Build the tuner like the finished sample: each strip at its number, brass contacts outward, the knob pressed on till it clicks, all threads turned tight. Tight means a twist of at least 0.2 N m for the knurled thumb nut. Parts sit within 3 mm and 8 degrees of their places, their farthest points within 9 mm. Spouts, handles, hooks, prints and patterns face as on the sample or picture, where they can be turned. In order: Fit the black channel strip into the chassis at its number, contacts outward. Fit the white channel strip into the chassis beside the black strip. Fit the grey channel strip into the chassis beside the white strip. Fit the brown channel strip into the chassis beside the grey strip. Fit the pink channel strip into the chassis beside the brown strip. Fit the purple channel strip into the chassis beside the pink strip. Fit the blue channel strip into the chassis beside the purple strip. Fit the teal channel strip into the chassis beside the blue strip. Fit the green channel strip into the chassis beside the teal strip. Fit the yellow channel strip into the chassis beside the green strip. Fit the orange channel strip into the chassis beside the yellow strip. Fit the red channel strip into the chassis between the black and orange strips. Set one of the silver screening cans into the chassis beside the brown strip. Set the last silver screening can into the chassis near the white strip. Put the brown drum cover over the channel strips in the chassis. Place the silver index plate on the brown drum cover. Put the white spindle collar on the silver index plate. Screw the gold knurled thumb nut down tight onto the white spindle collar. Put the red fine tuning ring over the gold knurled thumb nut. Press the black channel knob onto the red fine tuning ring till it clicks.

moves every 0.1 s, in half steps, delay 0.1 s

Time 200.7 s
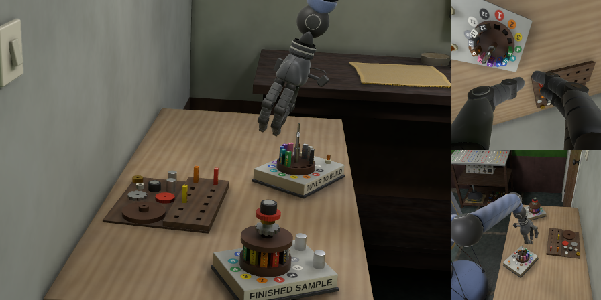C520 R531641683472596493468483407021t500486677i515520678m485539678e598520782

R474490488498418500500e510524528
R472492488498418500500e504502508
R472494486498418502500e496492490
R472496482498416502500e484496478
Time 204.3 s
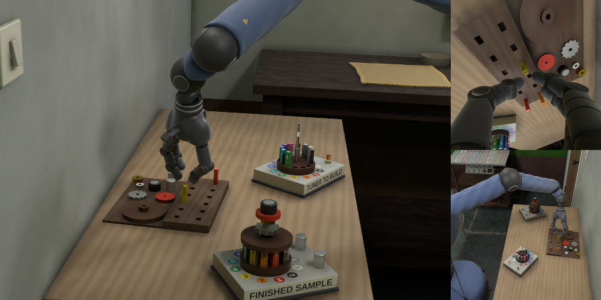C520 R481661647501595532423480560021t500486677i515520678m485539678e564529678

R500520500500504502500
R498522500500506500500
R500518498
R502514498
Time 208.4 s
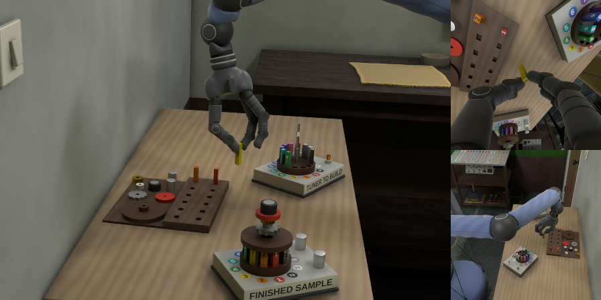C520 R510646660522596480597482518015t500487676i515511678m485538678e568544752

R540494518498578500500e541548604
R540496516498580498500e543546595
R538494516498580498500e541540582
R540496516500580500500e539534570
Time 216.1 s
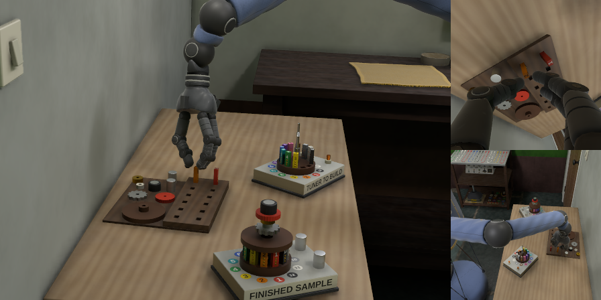C520 R482664676498595469575481436021t500486676i515521679m485538678e573543762

R504514498502506500500
R502506498
hold
hold
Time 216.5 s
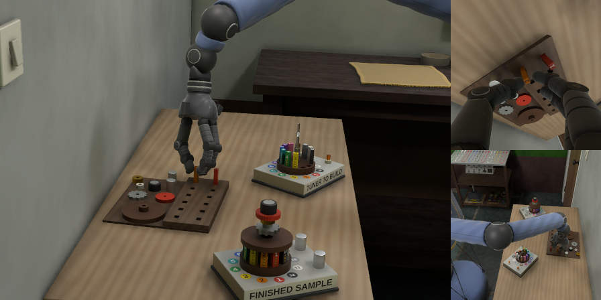C520 R483667676497595470571481432021t500486676i515521679m485538678e573545763

Rt500502500i500497501
hold
R502498498i500497501
Ri500495499
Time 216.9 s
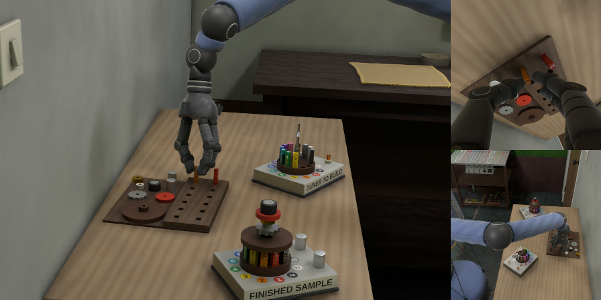C520 R483667676497595470571481432019t500487676i515519679m485538678e573545763

Ri500494499
Ri500494499
Ri500495499
Ri500494499
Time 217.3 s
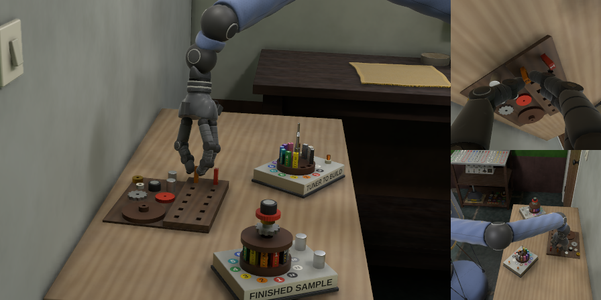C520 R483667676497595470571481432016t500487677i515514679m485539678e573545763

Rt500501500i500494498
Rt500502500i500493498
Rt500503499i500493497
Rt500505499
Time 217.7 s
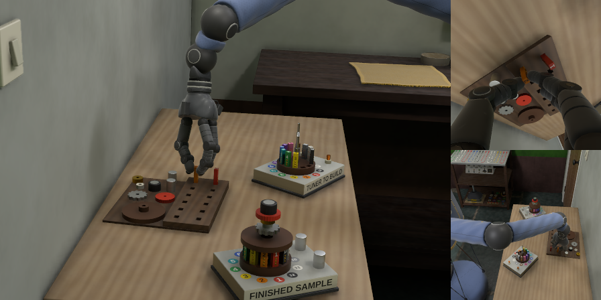C520 R483667676497595470571481432016t500487677i515511679m485538678e573545763

R502496498t500506498
R502486498
R502470498
R504446498e510474502
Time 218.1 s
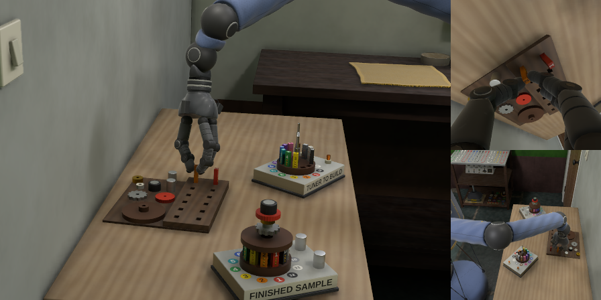C520 R483666676497595470571481432015t500488677i515512679m485538678e573545763

R510426498500504502500e516464506
R526418498500514500500e526464522
R544424497500526498500e534470538
R570436499500538500500e543478555
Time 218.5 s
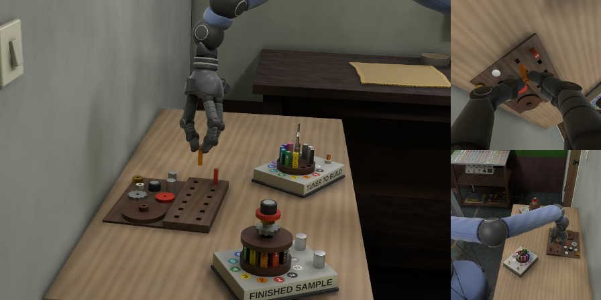C520 R486651676494595470566481427015t500488677i515512679m485538678e577537766

R594450497500546500500e549484565
R612464497500550498500e549492563
R620480493500552498500e543496553
R622492493500554498500e537496542
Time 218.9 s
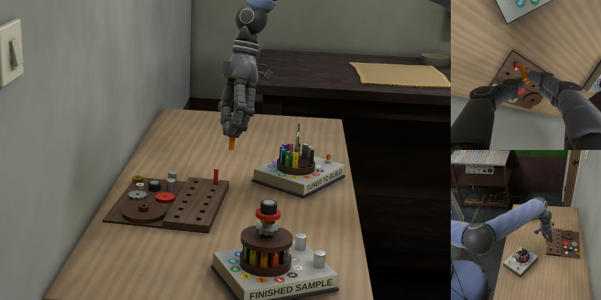C520 R507641676483595474536482409015t500488677i515512679m485538678e589532779

R624500494500554498500e530494532
R624506498500554496500e522492520
R622512503502554496500e514488512
R606520511502546498500e508494506
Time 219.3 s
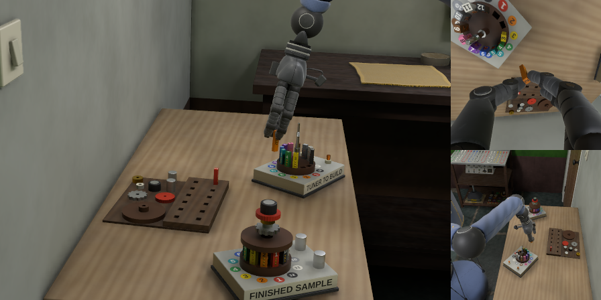C520 R534642676474595483496481402015t500488677i515512679m485538678e596530786

R584526517500534498500e508502508
R554532525500522496500
R530534530500512496500
R510528526502504498500
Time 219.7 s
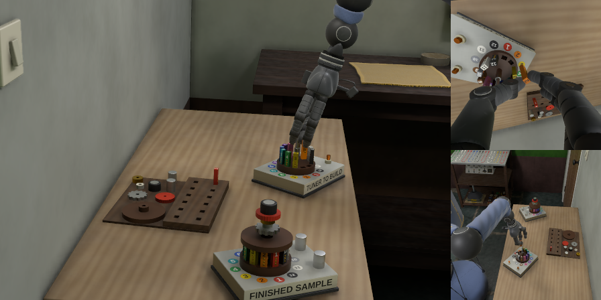C520 R549648680471595489473481406015t500488677i515512679m485538678e598529788

R502518516
R500508506
hold
R502498498500500500500
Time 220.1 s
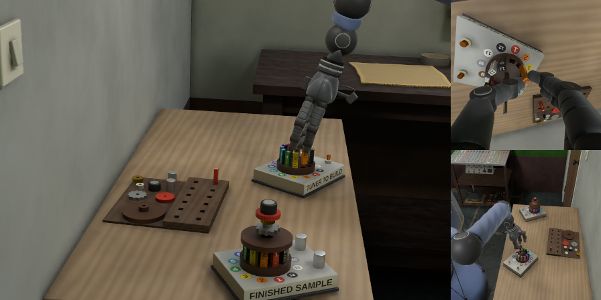C520 R550652684472595490473482406015t500488677i515512679m485538678e599533791

hold
R502498500
R500502502
R500508504498500498500
R500512506
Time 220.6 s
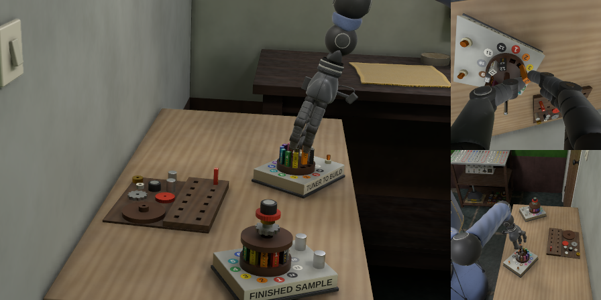C520 R549652684472595490473482406015t500488677i515512679m485539678e599533791

R500514506498498498500
R500514502
R502514498
R502514496
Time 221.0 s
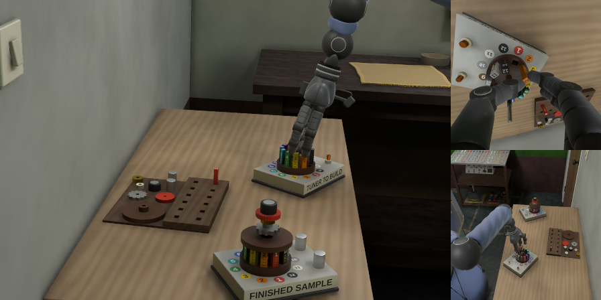C520 R549656686473596488473481406015t500488677i515512679m485539678e600537794

R502510498
R500504500
hold
R502498498
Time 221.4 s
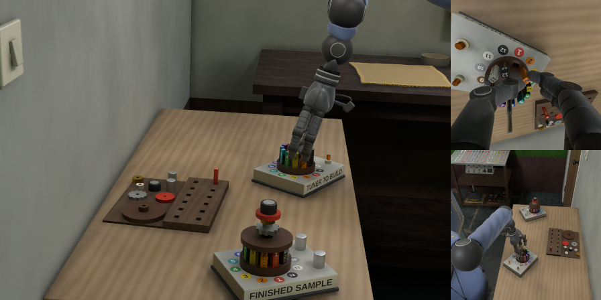C520 R549659686473596488473481406015t500488677i515512679m485538678e599539794

hold
Rt500497500i500503500
Rt500495500
Ri500503500
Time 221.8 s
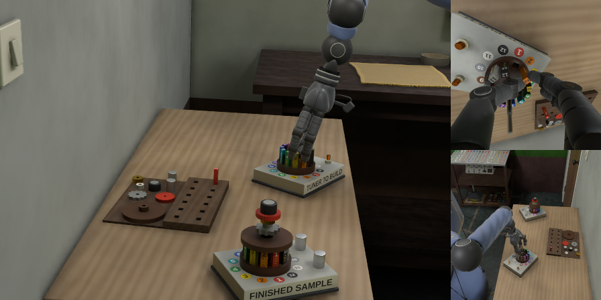C520 R549659686473596488473481406015t500488677i515513679m485539678e599539794

Rt500496500i500503499
Rt500501500i500503499
Ri500504500
Rt500503500i500504500
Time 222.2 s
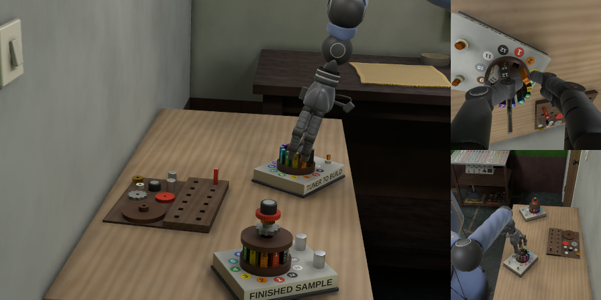C520 R549659686473596488473481406022t500483677i515516678m485539678e599539794

hold
Ri500502500
hold
hold
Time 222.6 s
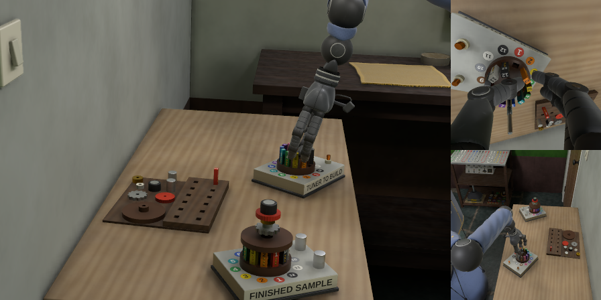C520 R549659686473596488473481406021t500486677i515520678m485538678e599539794

R502484498e508490502
R502468496
R504446484500498500500
R504432472500492500500
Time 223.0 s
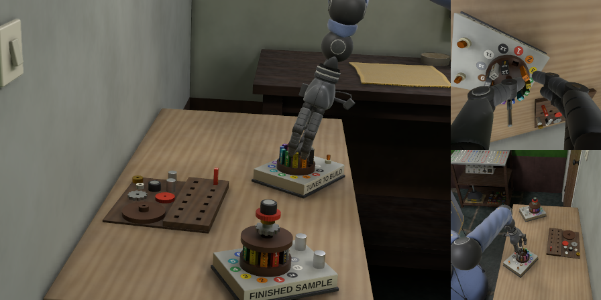C520 R549656685473596488473481406021t500486677i515520678m485539678e600536793

R490430464502480500500e506466488
R472440464502468500500e504474490
R444458471500458500500e500492496
R420476477500450502500
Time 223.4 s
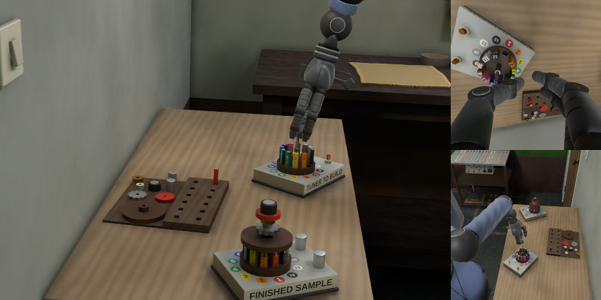C520 R546642679475596485487481403021t500486677i515520678m485539678e601529790

R402496485500444502500
R392512489498438502500e468528482
R386524493498434502500e460526470
R386532495498434504500e449524453
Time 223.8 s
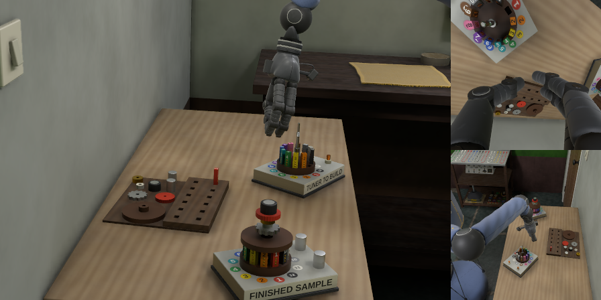C520 R525641676484596476528481406021t500486677i515520678m485539678e596531786

R390542493498434504500e443524441
R398550493498438504500e439524431
R424554495500454504500
R452556497500474504500
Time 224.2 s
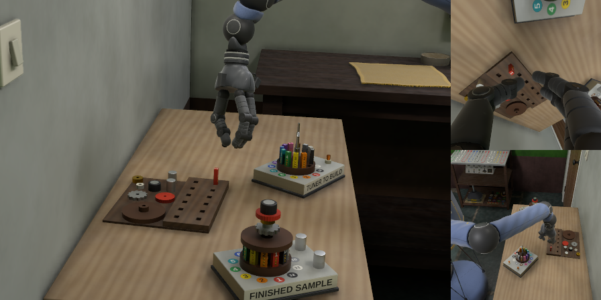C520 R502650675497595469569479431021t500486677i515520678m485538678e583536774

R478544496500490504500
R494530498
R502514498
hold
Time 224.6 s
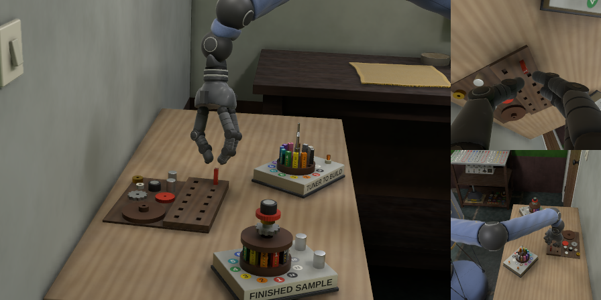C520 R494660675500595469578480440021t500486677i515520678m485538678e577541768

hold
hold
R502504498
R504512498500504500500
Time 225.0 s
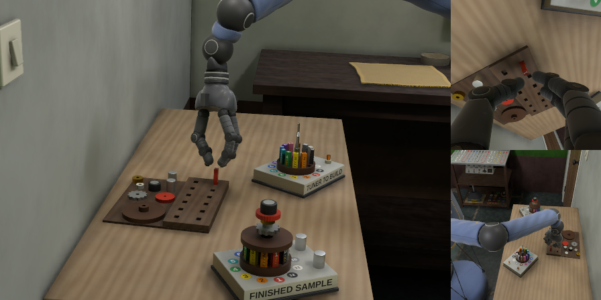C520 R495661674500595469577481440021t500486677i515520678m485538678e577541768

R504520498500508500500
R506522498500510502500
R504518498500508502500
R504512498
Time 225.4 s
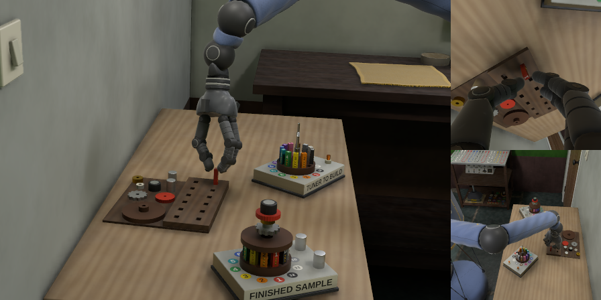C520 R495665674498595469574481436021t500486677i515520678m485538678e577544769

R502506498
hold
hold
hold
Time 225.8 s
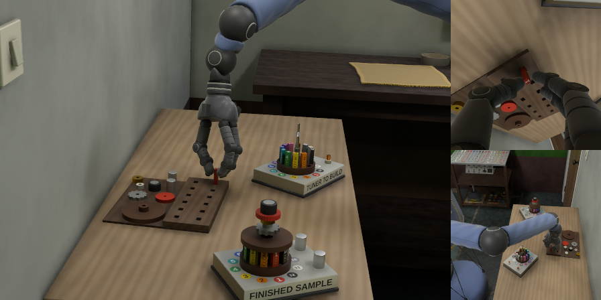C520 R495668674497595469574481435021t500486677i515520678m485538678e577546770

Rt500502500i500497501
hold
Ri500497501
Ri500496500
Ri500495500
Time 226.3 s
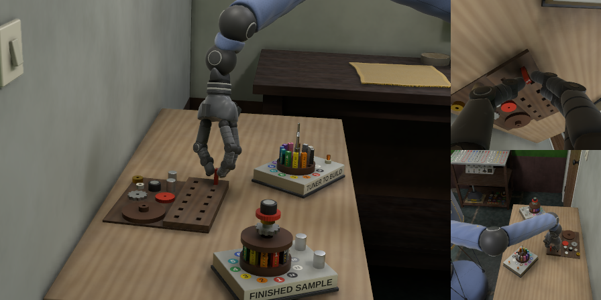C520 R495667674497595469574481435018t500488677i515517679m485538678e577546770

Ri500495499
Ri500495499
Ri500494498
Rt500501499i500494498
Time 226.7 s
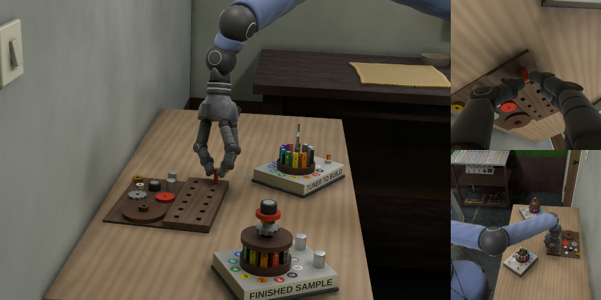C520 R495667674497595469574481435016t500488677i515514679m485538678e577546770

Ri500493498
Rt500502498
Rt500503498i500493498
R502496498t500504498
